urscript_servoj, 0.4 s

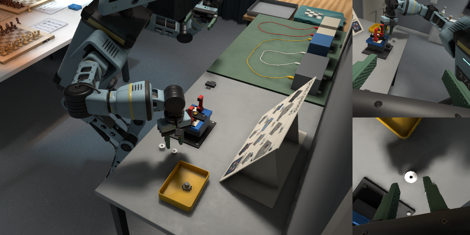R joints -15 102 50 96 -82 91 -109, 462 -520 57, 0 0 -100, -83 -56 0, 40. L joints 91 23 -20 102 -62 86 -30, 462 67 261, -27 -94 -21, -96 27 4, 110. Torso joints 324. Base. Camera 610 -1293 870, -13 74 -66, 98 18 0
servoj([-0.2642, 1.7799, 0.8807, 1.6764, -1.4246, 1.5931, -1.9018]) # right
rq_move(163) # right
servoj([1.5839, 0.4026, -0.3524, 1.7743, -1.0810, 1.4929, -0.5214]) # left
rq_move(0) # left
set_torso([0.324])
set_base([0.000, 0.000, 0.0000])

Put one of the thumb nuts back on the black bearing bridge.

servoj([-0.3120, 1.7760, 0.8396, 1.6882, -1.4445, 1.5070, -1.8978]) # right
